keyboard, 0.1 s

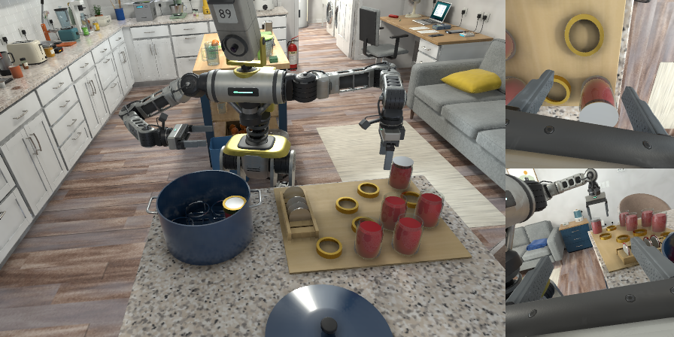R -198 535 1096, 100 0 -8, -8 -1 -100, 104. L 402 616 1011, 0 100 0, 17 0 98, 91. Base. Camera 1664, -3 53 85, 100 7 0

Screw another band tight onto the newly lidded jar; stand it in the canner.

L> a12 s4 q7
